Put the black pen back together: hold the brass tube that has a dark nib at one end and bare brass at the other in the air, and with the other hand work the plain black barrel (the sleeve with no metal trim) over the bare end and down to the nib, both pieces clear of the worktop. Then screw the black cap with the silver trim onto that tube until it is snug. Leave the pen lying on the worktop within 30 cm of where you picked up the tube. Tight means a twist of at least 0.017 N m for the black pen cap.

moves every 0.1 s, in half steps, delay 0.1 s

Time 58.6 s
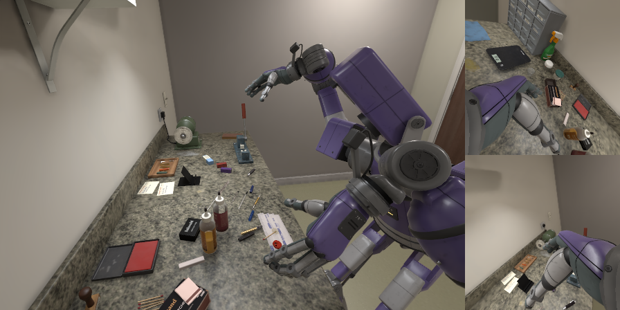C524 R520527451429568482465488593096t515488623i521606624m504606625r487607622e599523497 L520570327440556558542461582096t515512623i521394624m504394625r487393622e603582282

hold
R500494500 L500494500
R502484501e508484498 L500482500e488500510
R502468501e512466498 L502468501e484496515
R502456501e511454497 L502456501e482484518
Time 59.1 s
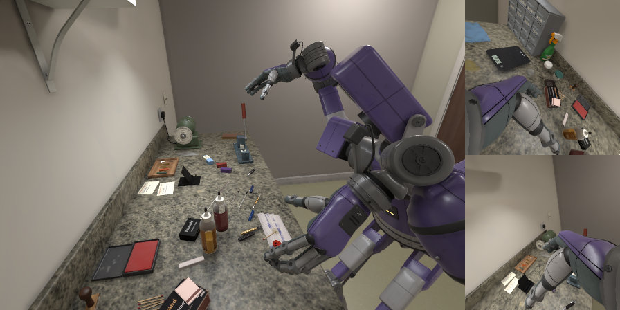C524 R520524451428567482465488593096t515488623i521606624m504606625r487607622e600522496 L520567327440556558543461582096t515512623i521394624m504394625r487393622e602582283

R502448499500500500500e513450494 L500446500e482472518
R502448499e511452495 L500446500499500502500e486468517
R500456500e510456497 L500456500e491470513
R500458500499500502500e508456500 L500458500e495470512
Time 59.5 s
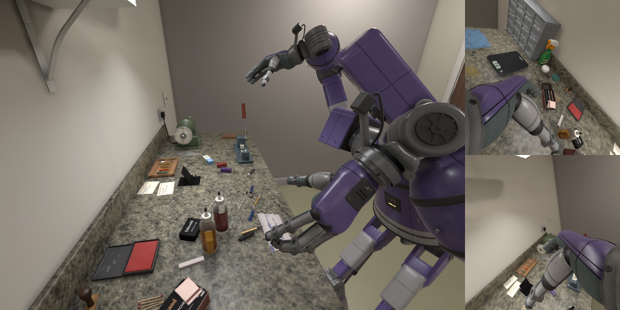C524 R521513451428567482465488593096t515488623i521606624m504606625r487607622e602512495 L520556327440555557543462582096t515512623i521394624m504394625r487393622e598576286

R501458502e508454500 L500458500e495468512
R501458502e508452500 L500458500e496466514
R500458500e508450498 L500460500e496466514
R499458498e507448496 L500458500e494468516
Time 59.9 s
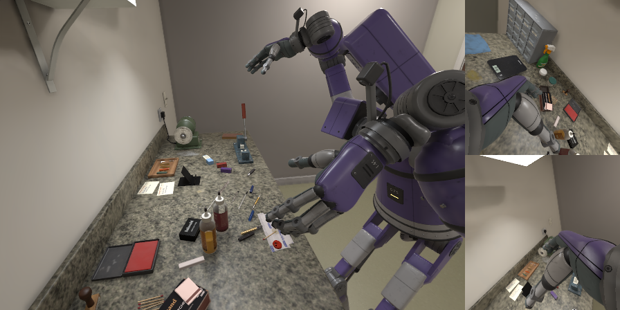C524 R521504451428567481465488593096t515488623i521606624m504606625r487607622e604502495 L520546327440555557543462582096t515512623i521394624m504394625r487393622e597570289

R498466499501500498500e505450496 L498468501e497474518
R496480499e502454499 L496484501501500498500e501486516
R495494497 L498498499e496500516
Le495510510
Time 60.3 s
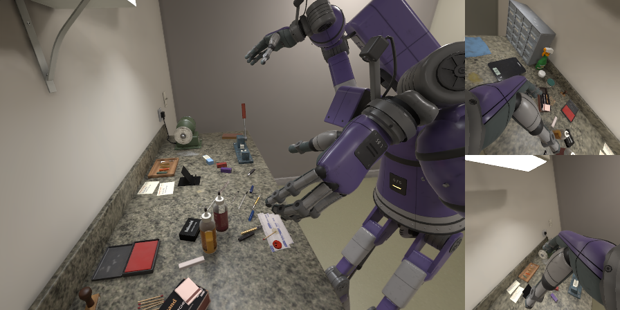C524 R520498451428567482465488593096t515488623i521606624m504606625r487607622e605491494 L520540327440555558543461582096t515512623i521394624m504394625r487393622e597564292

R500502500
hold
hold
R500498500
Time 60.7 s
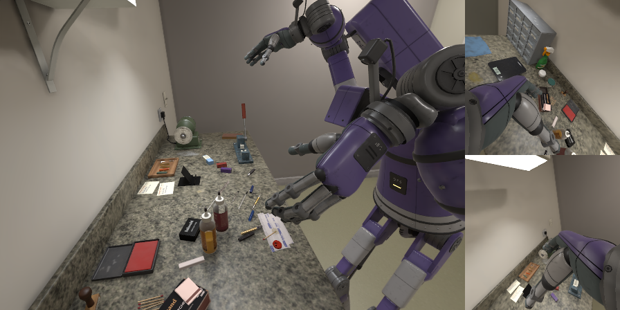C524 R520499450428567482465488593096t515488623i521606624m504606625r487607622e605490494 L520541327440555558543461582096t515512623i521394624m504394625r487393622e596566294

Li499500500m500508500r500503501
Li497500500m500530494r500525500
Li495500500m501553474r501555484
Li495500500m502551453r502559458
Lm502530457r502538446
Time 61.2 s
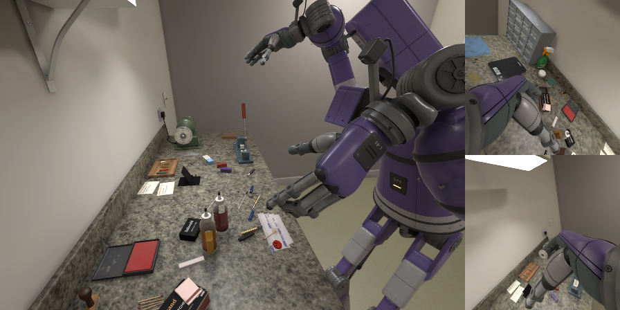C524 R520498450428567482465488593096t515488623i521606624m504606625r487607622e605490494 L520541327440555558543461582087t515512623i518395624m504426618r488422621e596565294

Lr501512464
Lr501502484
Lm500501498r501500495
hold
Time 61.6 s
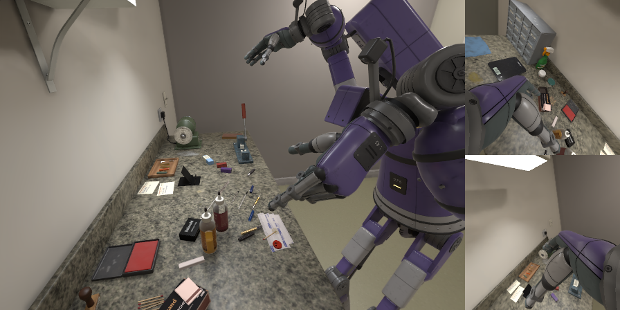C524 R520498450428567482465488593096t515488623i521606624m504606625r487607622e605490494 L520541327440555558543461582072t515512623i515395624m506456575r490460569e596565294

Rm500498500
Ri498500500m500481499r500489501
Ri496500500m500456485r500458494
Ri495500500m502445462r502437467
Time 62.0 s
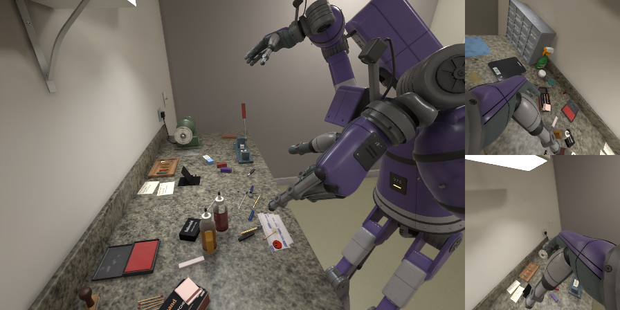C524 R520498450428567482465488593096t515488623i521606624m504601625r487604622e605490494 L520541327440555558543461582072t515512623i515395624m506457575r490459566e596565294

Rm502458456r503449447
Ri498500500m502482469r502477457
Rr501496479
Rm500499494r500499493
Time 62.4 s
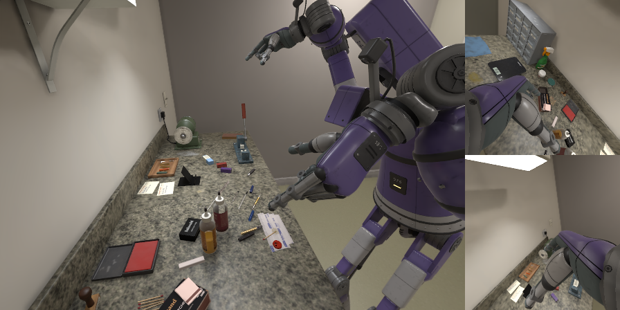C524 R520498450428567482465488593071t515488623i516604624m506544582r490540575e605490494 L520541327440555558543461582072t515512623i515395624m506457575r490459566e596565294

Rm500500495r500500495
hold
hold
hold
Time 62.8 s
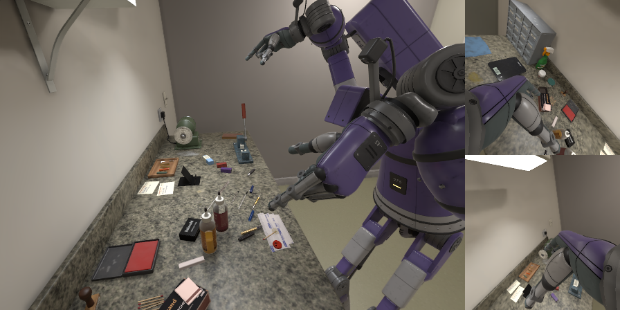C524 R520498450428567482465488593072t515488623i516605624m506544574r490540567e605490494 L520541327440555558543461582072t515512623i515395624m506457575r490459566e596565294

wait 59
R500504506503498495500t500502501i500498501 L499504504496504501500t500498501i500508502e507498494
R498510513503494491500t500507501i500493501e486518517 L498510509492510502500t500493502i500513502e513496488
R496518520506488486500t500512501i500489501e481528529 L498518515489518503500t500488501i500516497e519500486
R494526527509482481500t500514501i500488501 L498524521485524505500t500487501i500512494e519508488
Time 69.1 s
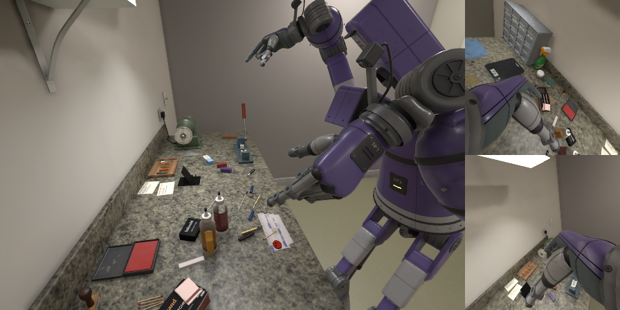C524 R520500452432571481461488591066t515491624i516600625m506544574r490540566e604492496 L520543328442557559547465581063t515508624i515405626m506457575r490459566e597565292

R493528531511480480500i499487492 L499528525481528508500t500490500i500511487
R494530529511480480500i500487487 L498530528480530508500i501511486
R495530526511478480500t500501497i501488483 L498528528479530506500t500499497i501510489
R493534525512476478500t500504493i501490489 L498528528481530506500t500495493i501510495
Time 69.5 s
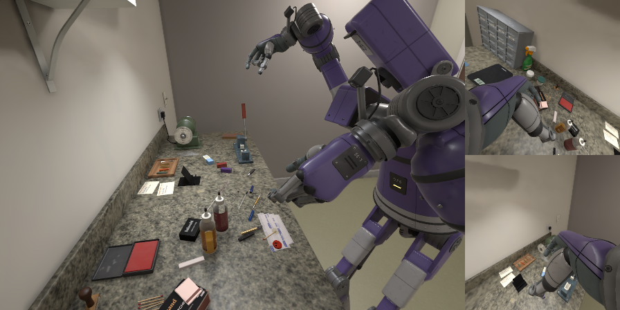C524 R519507458447582477446488583044t515504625i515582615m506544574r490540566e600500503 L520549334452563561565479573042t515496625i516422611m506457575r490459566e601568291

R492536523513474479500t500510486i501490495 L498530528481530508500t501490485i501509498
R494536523511472480500t500511484i501490499 L498528528480530508500t501489484i501505500e504524505
R496536520509470483500t501510488i501495500 L500528527479532506500t501490488i501505500e500522508
R495536518509470483500t501509494i500496500 L499528530481532506500t501490495
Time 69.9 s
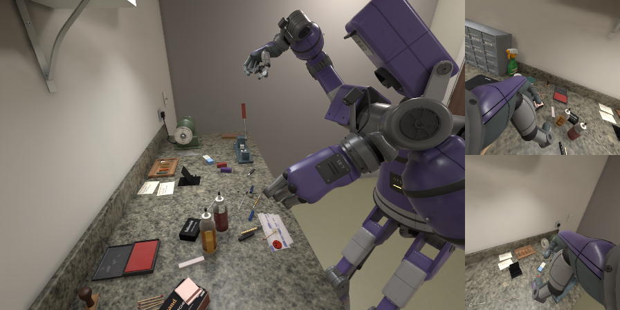C524 R518515463465591476429491570026t516515610i517569608m506544574r490540566e597508508 L520555340463570561581493558026t516485610i517431608m506457574r490459566e602572291

R494534514510470484500t501509498i500498500 L498530530481530508500t501490498i500503500
R495534512511470486500t500503499i500497499r500500499 L498530528481530508500t500494499i500502499
R495534510509470487500t501507498i502490496m500500498r500500497 L498528528481530508500t500494498i501510496m500500498r500500498
R495536510509466487500t501500500i500499500m501500500r501500500 L499528530480530508500t500499500i500501500m500499500r499500500
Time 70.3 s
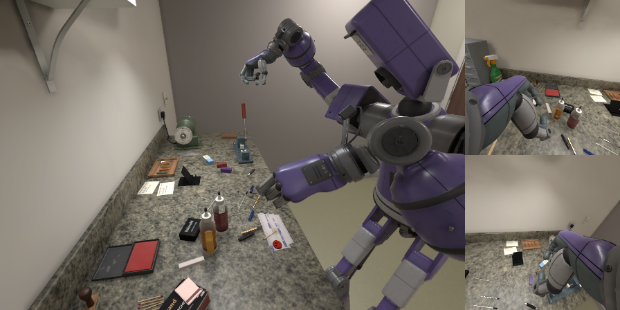C524 R518522466481595476414496551016t517523606i517566607m506544574r490540566e592517512 L520562346473577557592505538014t517475606i518435607m506457574r490459566e602575292

R494538508509464489500t501503500m500500501r500500501 L499530532479530506500t501498500i500498501
R493538504510462491500t500504499i500499500m500500501r500500501 L499530530479530506500m500500501r500500501
R492536502510462491500t500502500i500502500 L499528530481530508500
R492536500508462491500i500502501 L500530529481530508500
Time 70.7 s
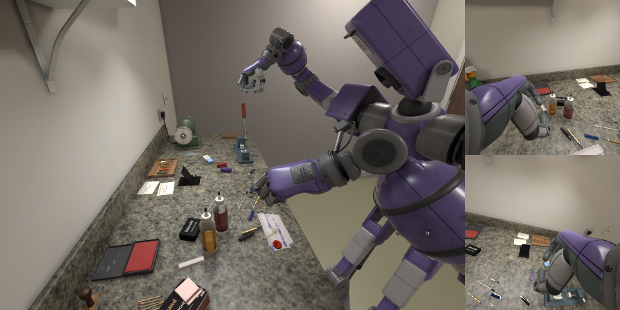C524 R517531468495598480403500526010t517528605i518563607m506544574r490540566e587527515 L520569352480584550598514515011t518472606i518435608m506456574r490459566e601577294

R491536498508462493500 L499530530479530506500
R491536498507460496500e475544499 L499528532479530506500
R493534496508460498500e492528502 L499528532481532508500
R492534494508462498500e501510502 L500530529481532508500
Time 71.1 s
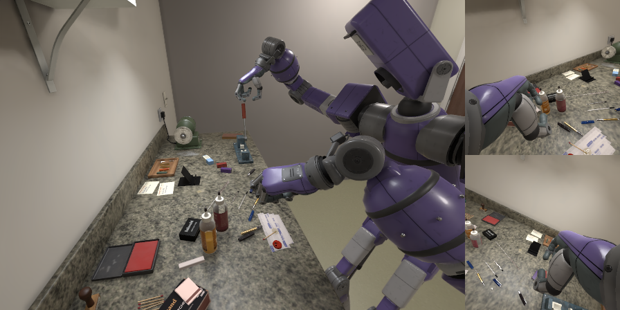C524 R515538468505599485400504496012t517528606i518566608m506544574r490540566e581536515 L520575359486591540598519489011t518472606i518435608m506457574r490459566e599578296

R491532492506462500500 L500528529480530508500
R490534488504460501500 L501530531479528506500
R490534486505458503500 L499528532481530506500
R489534484506456505500 L499528532480532508500
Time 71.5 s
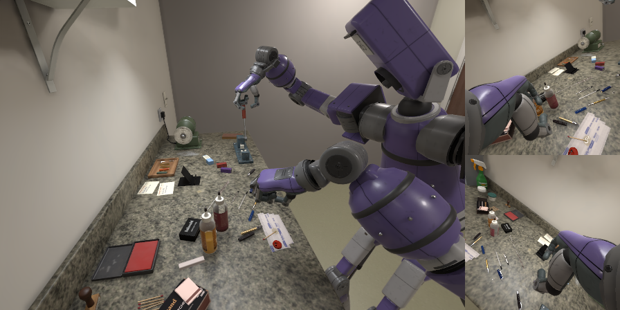C524 R514546466508599492406505467012t518528606i518566608m506544574r490540566e582538515 L520582365489595529591521465011t518472606i518435608m506457574r490459566e597578298

R488530483506456505500 L500530529480530508500
R488530481506456505500 L501530531480530508500
R485530479504460507500 L501530531481530506500
R487530479503460510500 L501530531481530506500
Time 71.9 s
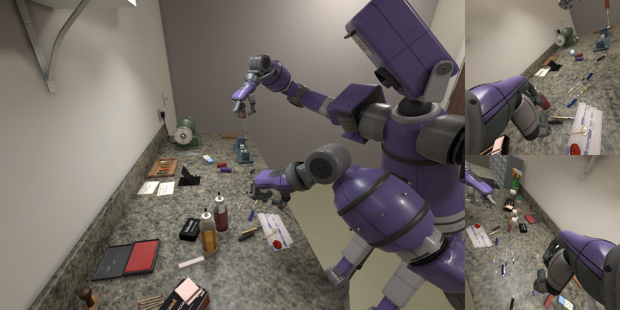C524 R511552462506600499421504439012t518528606i518566608m506544574r490540566e579541515 L520588371489598516579519441011t518472606i518435608m506457574r490459566e593578302

R487526477503458510500 L501530531481530508500
R488526472503458510500 L502530529480530508500
R484528469503456511500 L500530529479530506500
R486526469502456514500 L501530531481530506500
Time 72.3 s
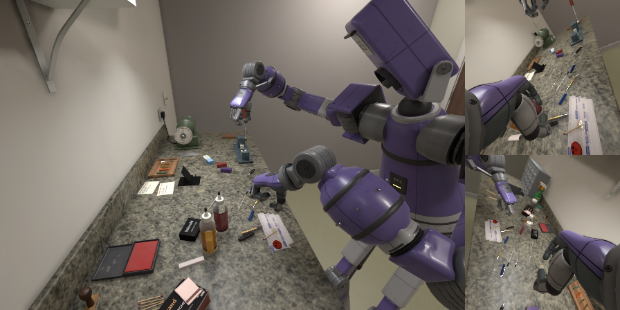C524 R508559457498600502444500417012t518528606i518566608m506544574r490540566e575544513 L520595377486599504562512423011t518472606i518435608m506457574r490459566e589578306

R486524467502456514500 L501530531481528508500
R487524464503456516500 L500532529481528508500
R487522462501458516500 L494540521485522507500
R487520462501460516500 L488548514489516503500
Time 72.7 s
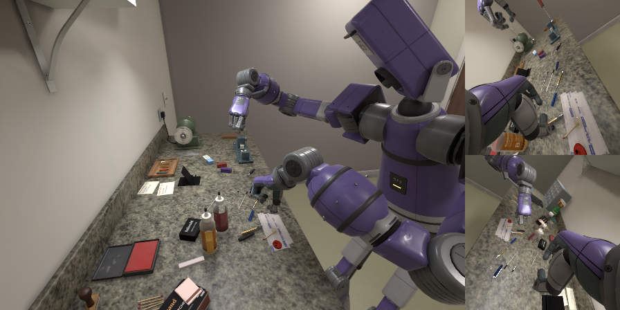C524 R504564450486599501474498404012t518528606i518566608m506544574r490540566e568551510 L520602383481598494544503410011t518472606i518435608m506457574r490459566e585578311

R488518462501460516500 L480556504494510502500
R488516462499462517500 L475558499
R492512467498470513500 L478548496e502512508
R495508476498480509500 L487532498
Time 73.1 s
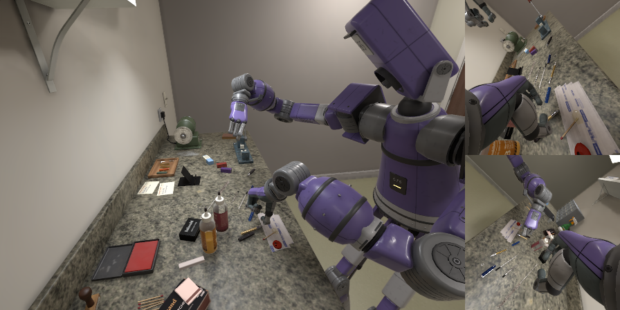C524 R501568441475597495502496400012t518528606i518566608m506544574r490540566e562557505 L516614384479597491539500408011t518472606i518435608m506457574r490459566e584581314

R499504490499490504500 L494514500
R499502498
L500500500
hold
L500502500
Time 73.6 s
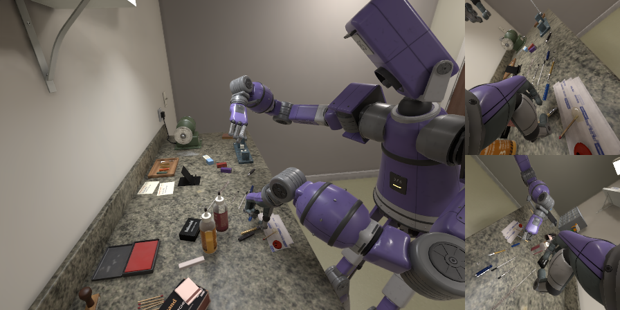C524 R501568439472596493509496401012t518528606i518566608m506544574r490540566e560558503 L514617384479597492539500408011t518472606i518435608m506457574r490459566e584582315

L501508502
L501514504
L503524503
L503530503
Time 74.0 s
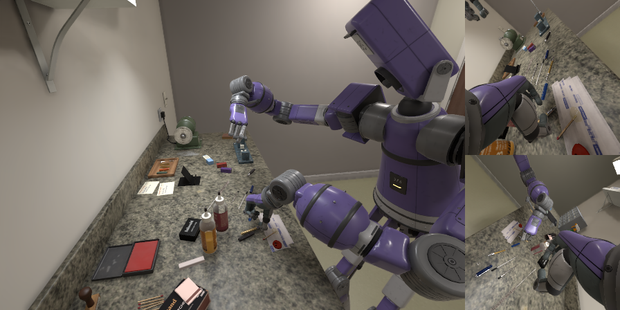C524 R501568439473596493509496401012t518528606i518566608m506544574r490540566e560558503 L514619384479597492539500408011t518472606i518435608m506457574r490459566e585583315

L501524502
L500514500
L500506500
hold
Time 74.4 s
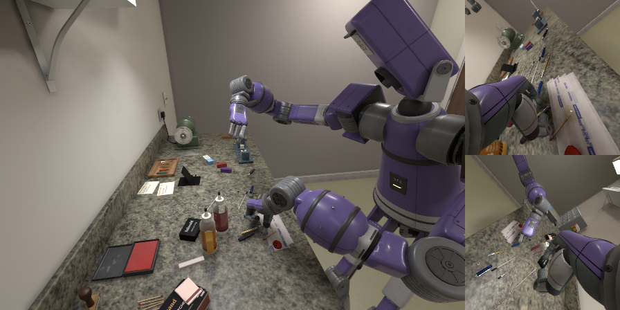C524 R501568439473596493509496401012t518528606i518566608m506544574r490540566e560558503 L515623384479597492539500408011t518472606i518435608m506457574r490459566e586585316

hold
L500500500
L500502500
L500504500
L500506500
L500508500
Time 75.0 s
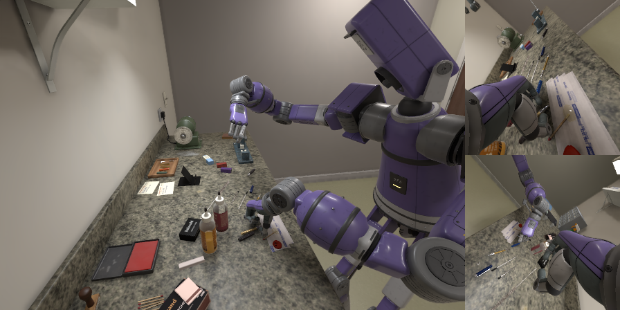C524 R501568439473596493509496401012t518528606i518566608m506544574r490540566e560558503 L515624384479597492539500408011t518472606i518435608m506457574r490459566e586586316

L500510500
L500510500
L500498500
hold
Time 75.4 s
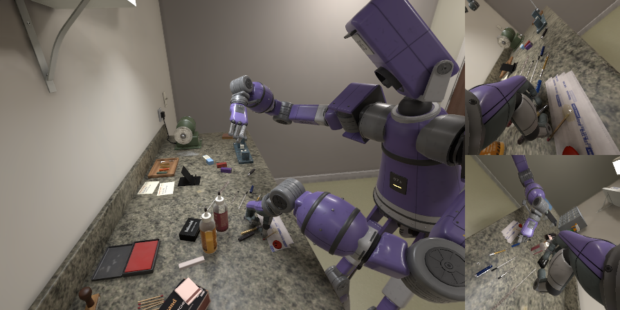C524 R501568439473596493509496401012t518528606i518566608m506544574r490540566e560558503 L515625385479597492539501408011t518472606i518435607m506457574r490459566e586586316

L500500500i499500501
hold
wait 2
Lt500495500i501505500
hold
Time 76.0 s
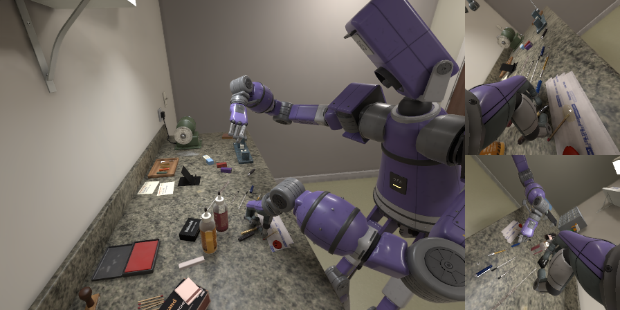C524 R501568439473596493509496401012t518528606i518566608m506544574r490540566e560558503 L515624385479597492539501408011t518472606i517435608m506457574r490459566e586586316

Li501505500
Li500505500
Lt500499500i500505500
Lt500498500i500505500
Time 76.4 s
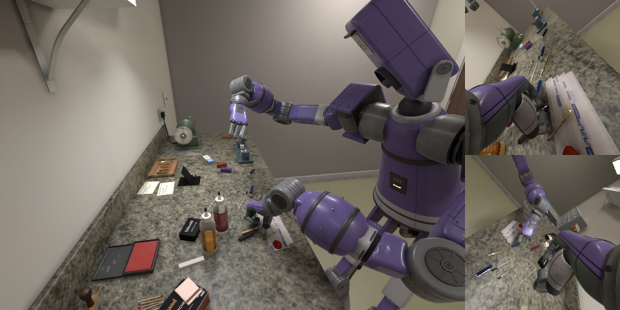C524 R501568439473596493509496401012t518528606i518566608m506544574r490540566e560558503 L515624385479597492539500408003t518467606i518442608m506457574r490459566e586586316

Lt500497500i501505500
Lt500497500i501504500
Lt500499499i500502499
Lt501491495i502508495m500500498r500500498
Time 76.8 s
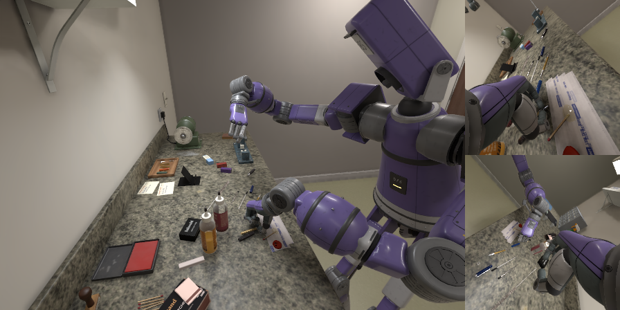C524 R501568439473596493509496401012t518528606i518566608m506544574r490540566e560558503 L515624385479597492539501408000t518465607i519445608m506457574r490459566e586586316

Lt502484491i503514490m500500497r500500497
Lt502482489i503516488m500500497
Lt502482490i502517488m500500497r500500497
Lt503484491i503516489m500500497r500500497
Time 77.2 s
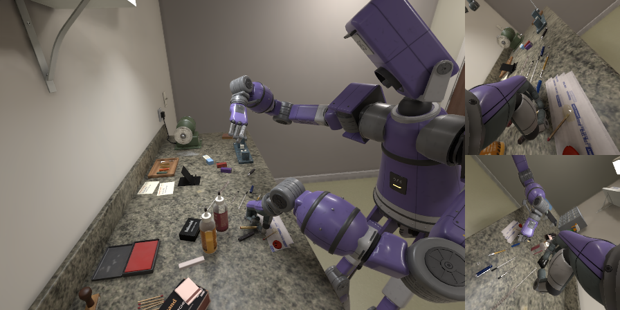C524 R501568439473596493509496401012t518528606i518566608m506544574r490540566e560558503 L515624385479597492539500408000t517464605i519446607m506457571r490459563e586586316

Lt502487493i502514491m500500497
Lt503485492i503515490m500500497r500500497
Lt503483490i503517488m500500497
L500498500m500500497r500499497
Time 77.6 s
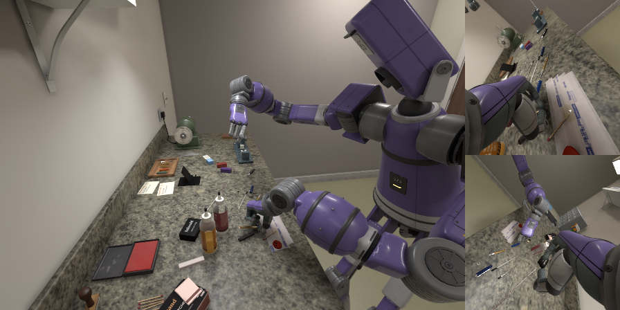C524 R501568439473596493509496401012t518528606i518566608m506544574r490540566e560558503 L515624385479597492539500408000t517464605i519446608m506457567r490459560e586586316

L499490498i504517487m500500497
L500476500i503516488r500499498
L500460500t503488494i503513492m500499498r500499498
L500452500502498499500t503493497i502509495m500499498
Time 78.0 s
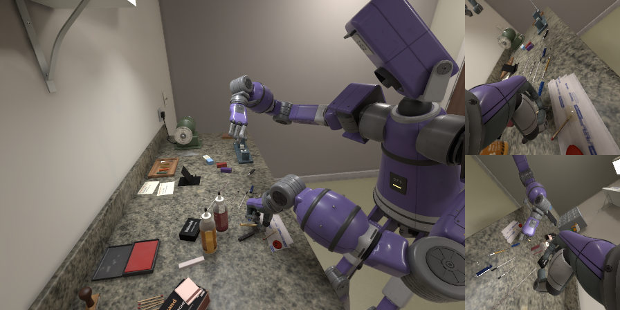C524 R501568439473596493509496401012t518528606i518566608m506544574r490540566e560558503 L515621384479597492539500408000t517463606i519446608m506457564r490458557e586585316

L499450496508496498500r500499499
L497448490515492495500m500499499
L496448487523486493500i499508494m500499500
L497448484527484492500
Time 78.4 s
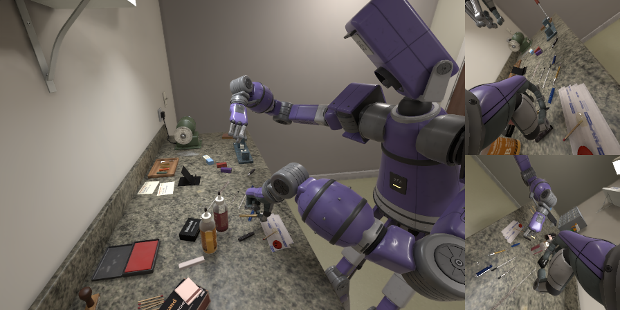C524 R501568439473596493509496401012t518528606i518566608m506544574r490540566e560558503 L514610383481598499543507410000t518464606i522447608m506455562r490457556e585581314

L497450482531484491500
L497450482531482493500
L497452482531482493500
L497452482531484491500
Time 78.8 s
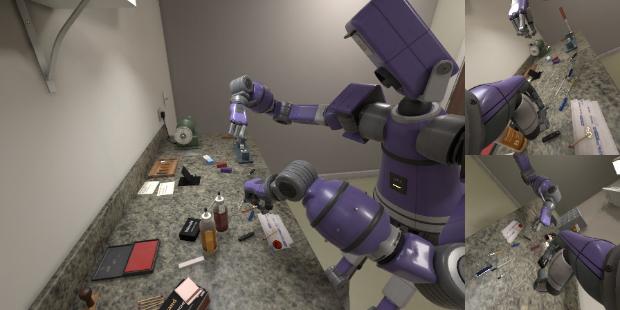C524 R501568439473596493509496401012t518528606i518566608m506544574r490540566e560558503 L514599381486597518555523420000t519464606i519447608m506455562r490457555e588582310

L497452482531482491500
L497452482531482491500
L499454484531484493500
L499454482531484493500
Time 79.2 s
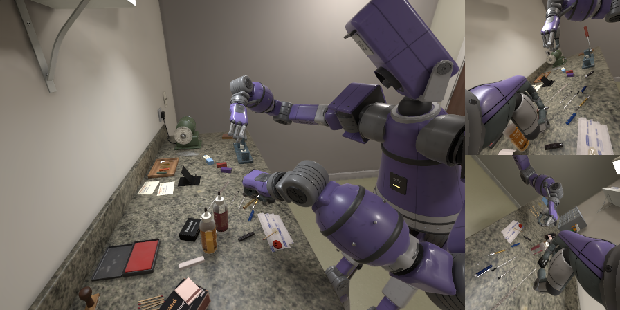C524 R501568439473596493509496401012t518528606i518566608m506544574r490540566e560558503 L514588378489591539567536435000t519464606i519447608m506455562r490457555e591583307

L497452482531482491500e516502485
L497452484531482491500
L499452484531482493500
L499454484531482493500
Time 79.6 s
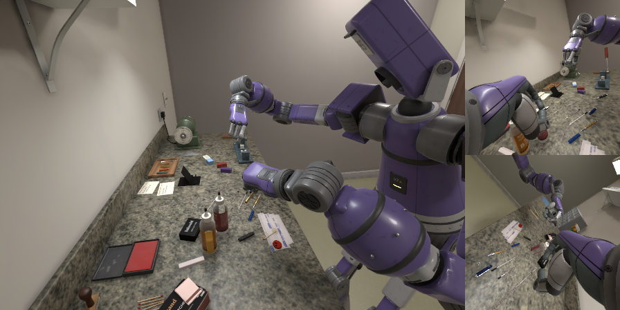C524 R501568439473596493509495401012t518528606i518566608m506544574r490540566e560558503 L513577374488581558577545454000t519464606i519447608m506455562r490457555e594584304

L499454484531484491500
L497452484531484491500
L498454486531482493500
L500456485531482493500
